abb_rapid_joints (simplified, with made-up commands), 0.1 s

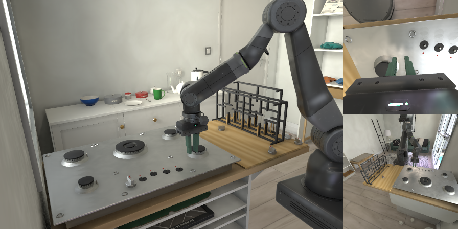R joints -59 34 90 0 56 -127, 359 368 100, 0 0 -100, -10 100 0, 20. Torso joints 459. Base. Camera -424 781 519, 88 -37 -30, -40 -92 -4
MoveAbsJ [-59.0,33.9,89.8,-0.2,56.5,-126.5], v10, fine, tool0;
g_MoveTo 19.7;
Set_torso [459.3];
Set_base [0.0,0.0,0.0];

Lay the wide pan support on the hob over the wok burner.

Set_base [2.9,-18.3,0.0];
